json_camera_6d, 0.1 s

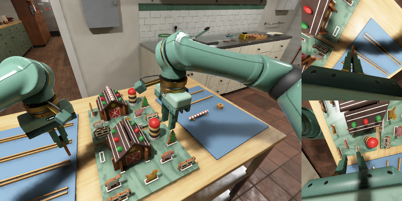R 55 65 430, -1 82 57, -43 -52 74, 29. L -264 123 415, -1 83 56, -70 40 -60, 6. Base. Head -26 34. Camera 477, 0 -83 -56
{"right": {"position": [0.055, 0.065, 0.430], "rotation": [-0.902, 0.240, -0.359, -0.432, -0.516, 0.740], "gripper": 0.029}, "left": {"position": [-0.264, 0.123, 0.415], "rotation": [0.716, 0.394, -0.576, -0.698, 0.397, -0.596], "gripper": 0.006}, "base": [0.000, 0.000, 0.000], "head": [-0.451, 0.599]}

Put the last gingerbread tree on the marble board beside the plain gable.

{"right": {"position": [0.055, 0.065, 0.431], "rotation": [-0.902, 0.240, -0.358, -0.431, -0.516, 0.740], "gripper": 0.029}, "left": {"position": [-0.212, 0.126, 0.437], "rotation": [0.559, 0.475, -0.680, -0.829, 0.312, -0.464], "gripper": 0.006}, "base": [0.000, 0.000, 0.000], "head": [-0.449, 0.600]}
